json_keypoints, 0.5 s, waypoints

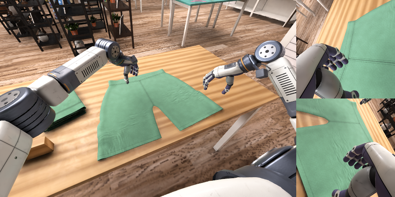R 418 -486 137, 0 0 -100, 73 68 0, 63, tips 15 8 124, 21 87 125, 4 86 125, -12 85 122, -27 87 109. L 670 -161 121, -1 0 -100, -63 77 1, 61, tips 15 -9 124, 21 -85 125, 4 -85 125, -13 -86 122, -28 -87 109. Base. Head -22 47. Camera 124 -31 547, 63 -26 -73, -38 -92 0
{"right": {"points": [417.6, -486.1, 256.8, 387.2, -514.5, 136.9, 447.9, -458.1, 136.7], "thumb": [15.3, 8.5, 124.4], "index": [20.8, 86.8, 125.5], "middle": [4.2, 85.9, 125.3], "ring": [-12.3, 85.1, 121.6], "little": [-27.4, 87.2, 109.4]}, "left": {"points": [671.2, -160.5, 240.7, 644.6, -129.4, 120.9, 695.6, -191.7, 120.5], "thumb": [15.2, -9.4, 124.4], "index": [20.9, -84.8, 125.4], "middle": [3.9, -85.1, 125.2], "ring": [-12.8, -85.6, 121.7], "little": [-27.9, -87.4, 109.1]}, "base": [0.0, 0.0, 0.000], "head": [-0.391, 0.816]}

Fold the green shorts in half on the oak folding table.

{"right": {"points": [420.3, -490.3, 253.2, 392.3, -518.7, 133.2, 449.1, -462.4, 133.3], "thumb": [15.3, 9.2, 124.4], "index": [20.7, 83.9, 125.4], "middle": [4.2, 84.7, 125.3], "ring": [-12.3, 84.5, 121.6], "little": [-27.5, 86.7, 109.5]}, "left": {"points": [680.8, -169.0, 241.9, 654.8, -138.6, 121.8, 706.8, -200.3, 122.0], "thumb": [15.2, -9.0, 124.4], "index": [20.9, -84.1, 125.4], "middle": [3.9, -84.9, 125.2], "ring": [-12.8, -85.9, 121.7], "little": [-27.4, -87.7, 108.6]}}
